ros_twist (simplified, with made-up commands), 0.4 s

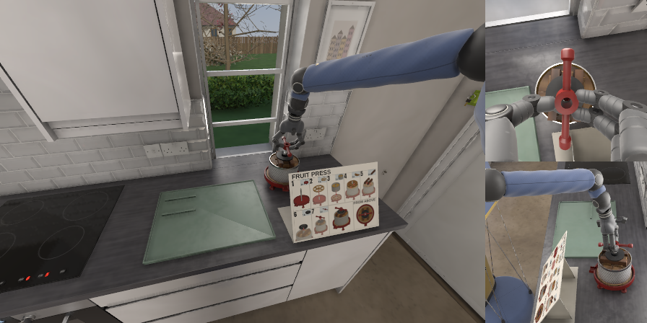R 939 -248 1152, 24 0 -97, -3 -100 -1, 25, tips 0 -26 159, 15 23 160, -15 20 160. Base. Camera 147 -7 1625, 81 -1 -58, -1 -100 0

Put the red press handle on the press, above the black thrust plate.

twist: {linear: {x: 0.000, y: 0.000, z: -0.005}, angular: {x: -0.02, y: 0.09, z: 0.00}}
gripper: {position: 0.010}
thumb: {thumb_x: 0.000, thumb_y: 0.000, thumb_z: 0.000}
index: {index_x: 0.000, index_y: 0.000, index_z: 0.000}
middle: {middle_x: 0.000, middle_y: 0.000, middle_z: 0.000}
cmd_vel: {linear: {x: 0.000, y: 0.000}, angular: {z: 0.000}}
